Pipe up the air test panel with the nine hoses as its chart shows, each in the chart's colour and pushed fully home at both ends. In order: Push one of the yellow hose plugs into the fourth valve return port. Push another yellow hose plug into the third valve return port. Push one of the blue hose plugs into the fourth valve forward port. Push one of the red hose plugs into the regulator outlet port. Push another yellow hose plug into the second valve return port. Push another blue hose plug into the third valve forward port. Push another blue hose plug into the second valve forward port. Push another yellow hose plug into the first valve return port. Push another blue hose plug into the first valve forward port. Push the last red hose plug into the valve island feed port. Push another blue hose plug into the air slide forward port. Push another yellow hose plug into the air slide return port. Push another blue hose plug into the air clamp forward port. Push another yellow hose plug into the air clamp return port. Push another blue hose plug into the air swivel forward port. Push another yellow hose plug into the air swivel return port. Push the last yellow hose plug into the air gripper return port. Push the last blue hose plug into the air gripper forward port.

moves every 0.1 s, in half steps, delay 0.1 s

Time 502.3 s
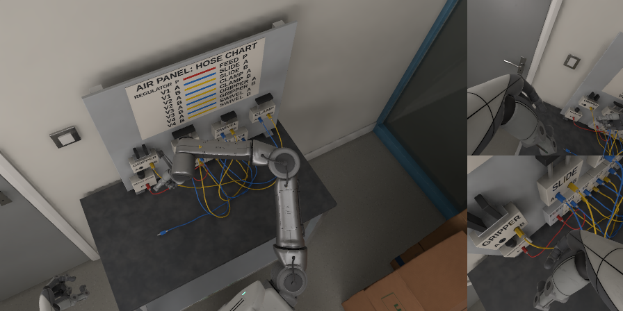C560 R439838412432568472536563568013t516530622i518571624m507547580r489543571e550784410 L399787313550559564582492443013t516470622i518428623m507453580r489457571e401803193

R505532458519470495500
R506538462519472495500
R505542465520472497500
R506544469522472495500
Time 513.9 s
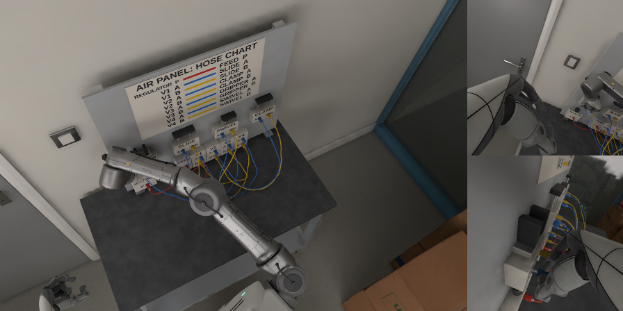C560 R420845431483595527589503545000t518541622i519563623m507548568r489546560e488795384 L399787313550559564582492443013t516470622i518428623m507453580r489457571e401803193

R500500510t505531482
R497502512t505531482
R497500512t505531482
R497500515t505531482
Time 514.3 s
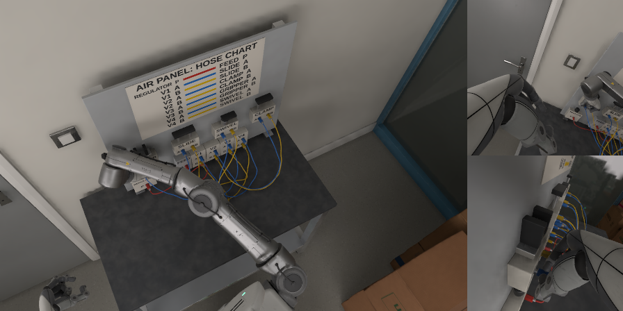C560 R419846432483595526589503545000t518541622i519563623m507549568r489546560e487796383 L399787313550559564582492443013t516470622i518428623m507453580r489457571e401803193

R497500518t505531482
R497502518t504531482
Rt504531482
R502500509t504531482
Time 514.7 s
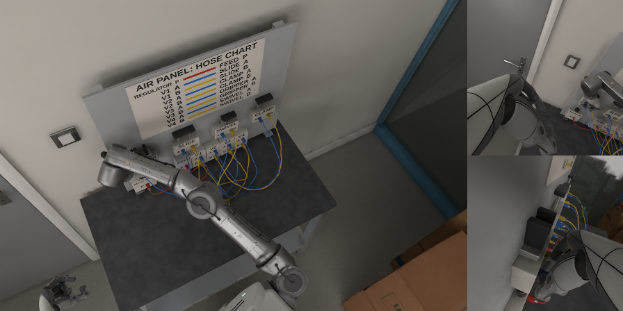C560 R418846433484595526589503545000t518542622i519563623m507549568r489546560e485798382 L399787313550559564582492443013t516470622i518428623m507453580r489457571e400803193

R502500503t504531482
R506500501t504531482
Rt504531482
Rt504531482
